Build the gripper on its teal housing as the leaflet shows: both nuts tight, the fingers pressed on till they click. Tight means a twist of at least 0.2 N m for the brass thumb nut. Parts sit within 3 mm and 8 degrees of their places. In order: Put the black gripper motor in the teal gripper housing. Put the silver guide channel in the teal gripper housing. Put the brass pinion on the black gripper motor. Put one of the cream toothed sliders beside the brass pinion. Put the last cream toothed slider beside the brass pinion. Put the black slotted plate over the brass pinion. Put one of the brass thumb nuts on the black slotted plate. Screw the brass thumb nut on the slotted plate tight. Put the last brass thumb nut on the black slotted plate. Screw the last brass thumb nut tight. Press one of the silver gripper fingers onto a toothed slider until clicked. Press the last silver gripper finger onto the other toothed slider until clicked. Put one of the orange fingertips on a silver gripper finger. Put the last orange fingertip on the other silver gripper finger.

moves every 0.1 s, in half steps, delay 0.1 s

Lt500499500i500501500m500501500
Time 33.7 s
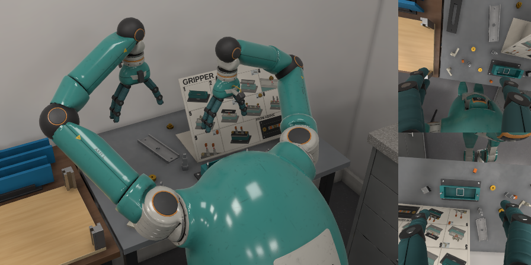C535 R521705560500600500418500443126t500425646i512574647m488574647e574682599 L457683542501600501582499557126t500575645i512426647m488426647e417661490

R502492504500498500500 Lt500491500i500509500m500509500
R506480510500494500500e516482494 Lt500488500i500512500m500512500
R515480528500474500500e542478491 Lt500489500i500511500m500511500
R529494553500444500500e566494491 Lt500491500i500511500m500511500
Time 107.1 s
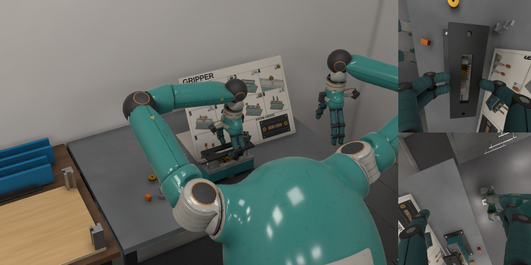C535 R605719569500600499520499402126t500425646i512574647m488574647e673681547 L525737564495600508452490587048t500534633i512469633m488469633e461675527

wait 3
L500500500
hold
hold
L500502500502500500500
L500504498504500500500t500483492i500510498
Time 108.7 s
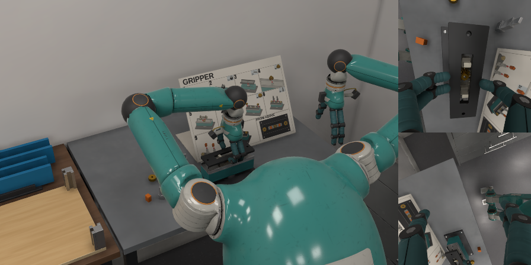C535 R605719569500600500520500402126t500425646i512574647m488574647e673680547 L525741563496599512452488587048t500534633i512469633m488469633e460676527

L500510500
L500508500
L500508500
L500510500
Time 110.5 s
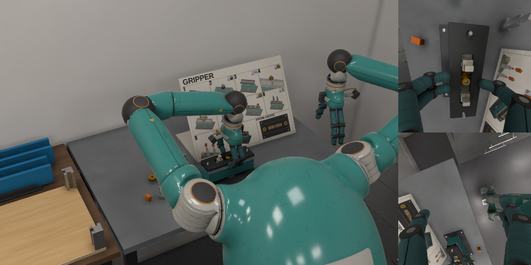C535 R605719569500600500520500402126t500425646i512574647m488574647e673680547 L525745563496599512452488587048t500533635i512468635m488468635e459679528

Lt500538508i500465505m500465505
Lt500525500
Lt500512498i500490499m500490499
Lt500505498
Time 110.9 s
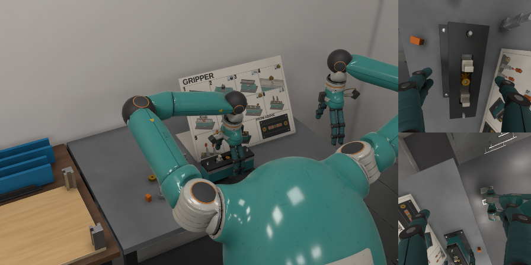C535 R605719569500600499520499402126t500425646i512574647m488574647e673680547 L525746564496599512452488587123t500570647i512430647m488430647e459679528

Lt500503499m500498500
L500498500t500494500i500506500m500506500
L498492500t500486500i500512500m500512500
L494484496t500488500
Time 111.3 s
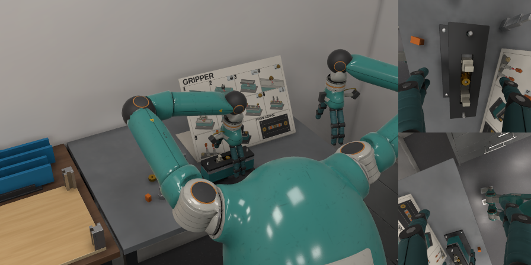C535 R605719569500600500520499402126t500425646i512574647m488574647e673680547 L525746563496599512452488587126t500574645i512427647m488427647e459679528

L486476490t500491499i500510499m500511499
L478474484t500494500i500511500m500511500
L470476477t500495500i500511500m500511500
L467482475t500495500i500512500m500512500
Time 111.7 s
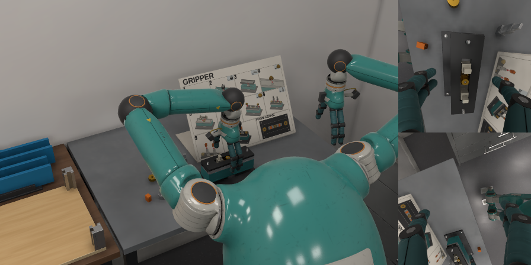C535 R605719569500600500520499402126t500425646i512574647m488574647e673680547 L522741561496599512452488587100t500560645i512442647m488442647e457676525

L465488473t500494500i500511500m500512500
L465490471498498500500t500493500i500511500m500512500
L465492473498492500500t500492500i500512500m500512500
L465492473496484498500t500491500i500512500m500512500
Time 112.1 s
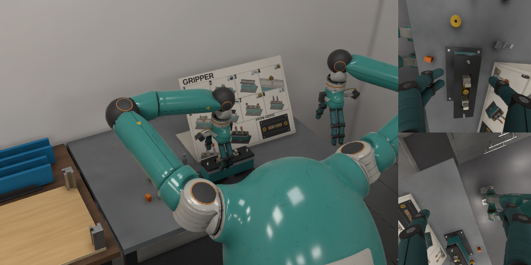C535 R605719569500600499520499402126t500425646i512574647m488574647e673680547 L514738555496599512451488586080t500553646i512455647m488456647e449675518

L463494473494474498500t500491500i500512500m500512500
L463494473494466498500t500491500i500510500m500505500
L463496473494464496500t500491500i500505500m500505500
L463496473494464496500t500489500i500504500m500503500e473494461
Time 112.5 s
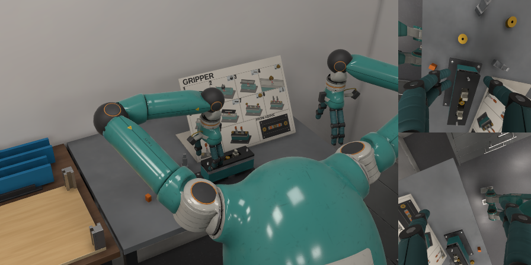C535 R605719569500600499520499402126t500425646i512574647m488574647e673680547 L506737549496600508436491576057t500543646i512468647m488469647e443674511

L463500473494464496500t500495500i500501500m500501500e475494461
L465504473494466496500t500493499i500508499m500507499
L465514473494466494500t500495500i500501500m500502500
L466522477496468494500t500492499i500505499m500506499
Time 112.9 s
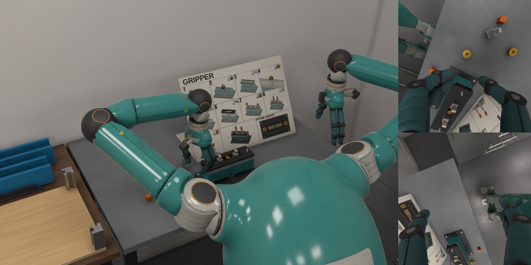C535 R605719569500600500520500402126t500425646i512574647m488574647e673680547 L498736543498600503418497557045t500534646i512472647m488471647e436674503

L474530481498480498500t500497500i500498500m500499500
L484538488498490500500i500498500
L492542494
L496542498
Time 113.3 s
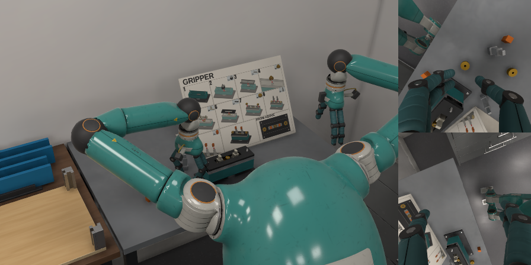C535 R605719569500600500520500402126t500425646i512574647m488574647e673680547 L493743539500600501409500542037t500528645i512474646m488474646e432677497

L500536500m500499500
L500528500
L500516500
L500506500
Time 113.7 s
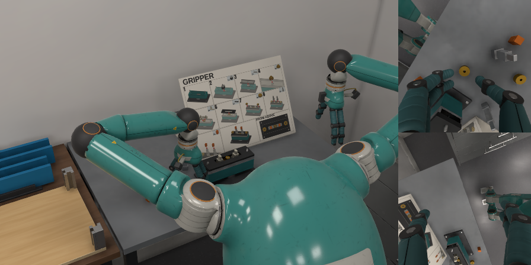C535 R605719569500600500520499402126t500425646i512574647m488574647e673680547 L492751539500600500409500542039t500528645i512473646m488473646e431681498

L500502500
hold
hold
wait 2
L500512500
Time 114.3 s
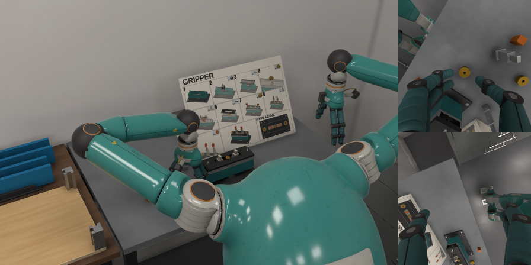C535 R605719569500600500520500402126t500425646i512574647m488574647e673680547 L492752539500600500409500542039t500528645i512473646m488472646e431682498

L498526502500500498500
L498536500e500510504
L498538500
L500526500
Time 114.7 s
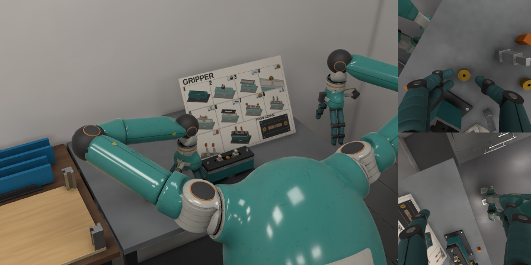C535 R605719569500600500520499402126t500425646i512574647m488574647e673680547 L492757539501600500409501542039t500528645i512473646m488472646e431683499

L502514500
hold
hold
hold
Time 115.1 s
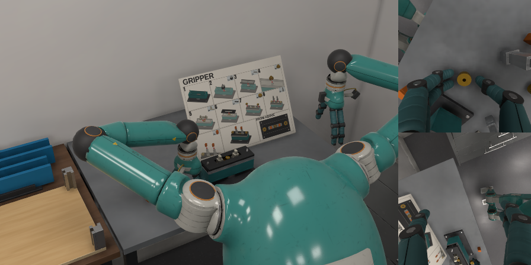C535 R605719569500600500520499402126t500425646i512574647m488574647e673680547 L492760539501600500409501542039t500528645i512473646m488472646e431685500

Lt500496500i500505500m500504500
hold
Lt500496500m500504500
Lt500496500i500505500m500504500
Lt500496500i500505500m500504500
Lt500496500m500504500
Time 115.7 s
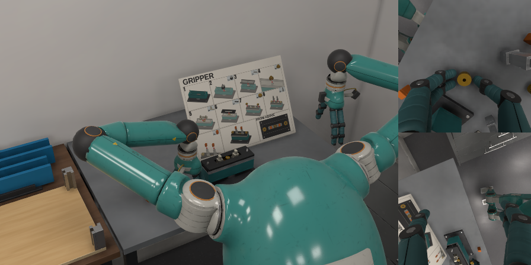C535 R605719569500600500520499402126t500425646i512574647m488574647e673680547 L492760539501600500409501542030t500524645i512478646m488477646e431685500

Lt500496500i500505500m500504500
Lt500496500i500505500m500504500
Lt500496500m500504500
Lt500501500i500501500m500504500
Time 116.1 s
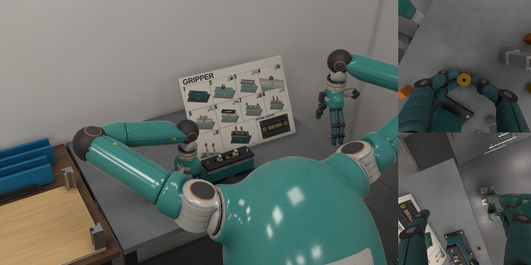C535 R605719569500600500520499402126t500425646i512574647m488574647e673680547 L492760539501600500409501542021t500520645i512483647m488481646e431685500

Lt500501500i500499500m500504500
Lt500496499i500503499m500501500
Lt500489496i500508497m500505498
Lt500486495i500510496m500507497
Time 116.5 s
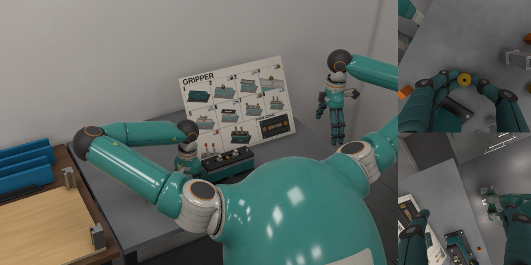C535 R605719569500600500520500402126t500425646i512574647m488574647e673680547 L492760539501600500409501542020t500520646i512483647m488484647e431685500

Lt500488496i500509497
Li500509497
hold
hold
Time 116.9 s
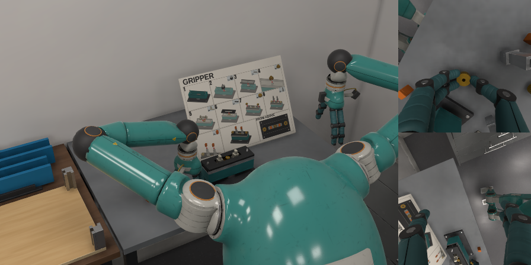C535 R605719569500600500520499402126t500425646i512574647m488574647e673680547 L492760539501600500409501542017t500518645i512484646m488484646e431685500

L500484500
L500462500
L498430500500498500500
L502404504500494500500
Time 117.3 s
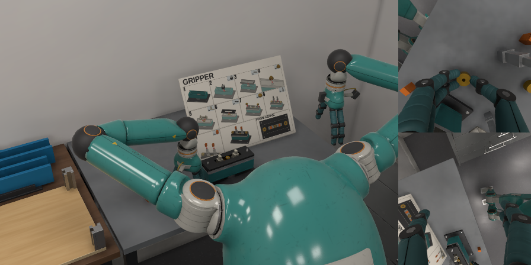C535 R605719569500600499520499402126t500425646i512574647m488574647e673680547 L492757539501600500409501542017t500517645i512484646m488484646e431683499

L520400514500486500500t500489496i500510497m500508497
L541408529500478500500t500487495i500511496m500510496e537452531
L565434545498474500500t500486494i500512496m500511496e555458559
L583460560500474500500e570468578
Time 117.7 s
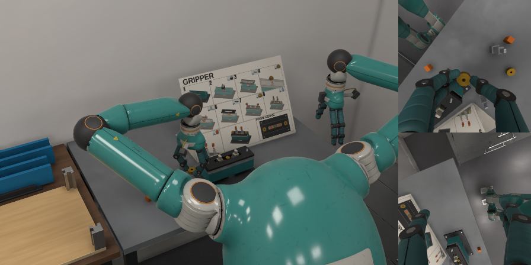C535 R605719569500600500520499402126t500425646i512574647m488574647e673680547 L496736542501600501406501533016t500517645i512484646m488484646e434674500

L593478566500474500500
L595484566500472498500t500485494i500513495
L595486566502472498500
L593488564502474498500
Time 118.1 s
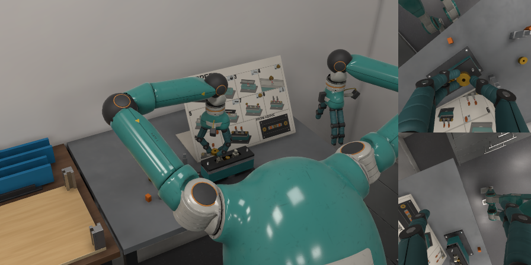C535 R605719569500600500520499402126t500425646i512574647m488574647e673681547 L516729556502600500401502513016t500517645i512484646m488484646e451669517

L593500564502474498500
L587514560502476500500
L563534543502486500500
L535546527
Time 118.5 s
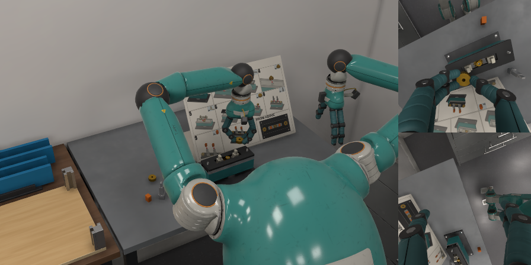C535 R605719569500600500520500402126t500425646i512574647m488574647e673681547 L536729570502600500400502493016t500517645i512484646m488484646e472669530

L514538512
L504520504502500498500
L500508500
hold
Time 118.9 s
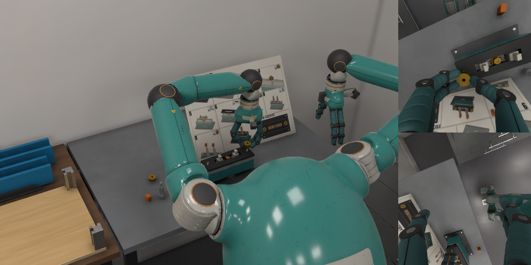C535 R605719569500600500520500402126t500425646i512574647m488574647e673681547 L541737573502600501400502491016t500517645i512484646m488484646e477673533

hold
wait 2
L500502500
L502506498498498498500
L502508498496498498500
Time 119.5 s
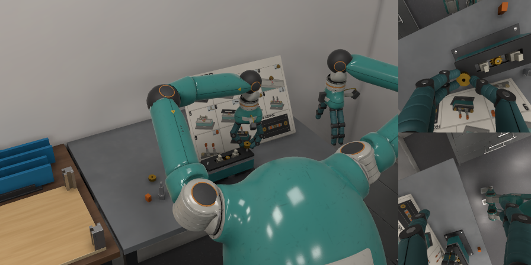C535 R605719569500600500520499402126t500425646i512574647m488574647e673681547 L541737573502600502400503491016t500517645i512484646m488484646e476673533

L500508498
L500510500
L500510500
L500508500
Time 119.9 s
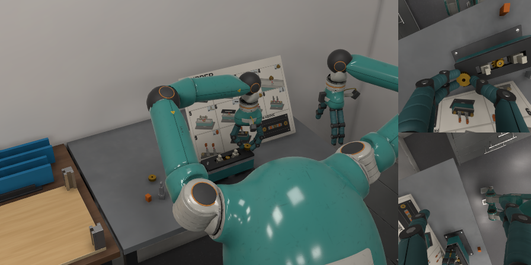C535 R605719569500600500520499402126t500425646i512574647m488574647e673681547 L541739573503600500401503490016t500517645i512484646m488484646e476674534

hold
L500500500
hold
L500500500
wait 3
L500500500500518500500
L500500500500542500500
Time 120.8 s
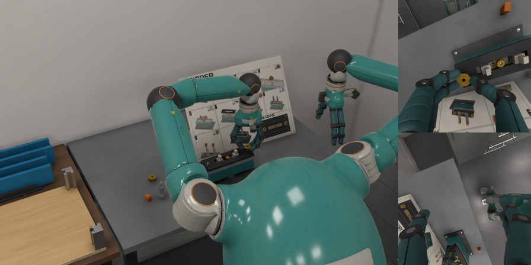C535 R605719569500600500520499402126t500425646i512574647m488574647e673681547 L541739573503600500401503490016t500517645i512484646m488484646e476675534

L500500502500574500500
L502500502500602500500
L502500502500612500500
L502500502500614500500
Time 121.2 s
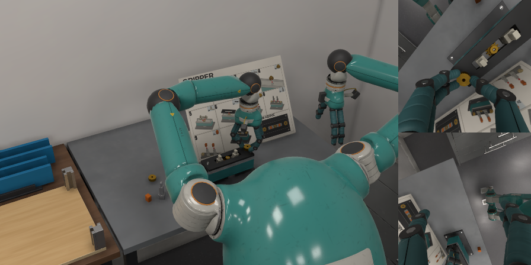C535 R605719569500600500520500402126t500425646i512574647m488574647e673681547 L541739573503600498409503542016t500517645i512484646m488484646e476678535

L502500500500616500500
L502500500500616500500
L502500500500614502500
L502500500498614502500
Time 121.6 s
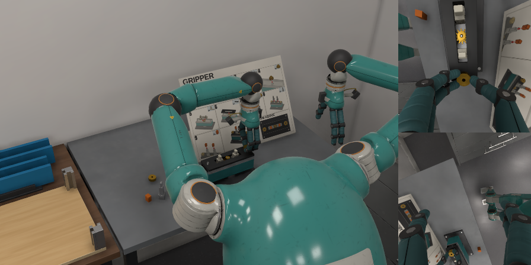C535 R605719569500600500520499402126t500425646i512574647m488574647e673681547 L541740573501600497473503596016t500517645i512484646m488484646e477682537

L502500500498616500500
L502500498500616500500
L502500498500614500500
L502500498498614500500e502506502
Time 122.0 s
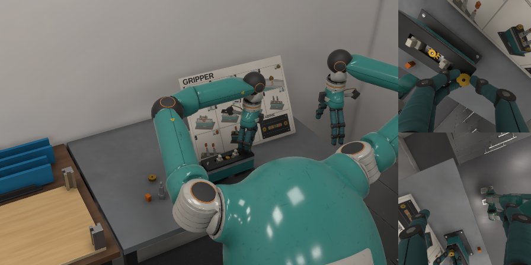C535 R605719569500600500520499402126t500425646i512574647m488574647e673681547 L542740573498600498556503583016t500517645i512484646m488484646e478686538

L500498498498616500500
L500498498500616500500
L500500498500614500500
L500500498500614500500
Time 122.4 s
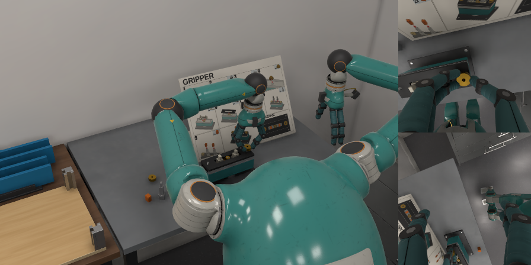C535 R605719569500600499520499402126t500425646i512574647m488574647e673680547 L542740573497600500599503511016t500517645i512484646m488484646e478688538

L500498498498614500500
L500498498498616500500
L498498500500616500500
L498498500500614500500
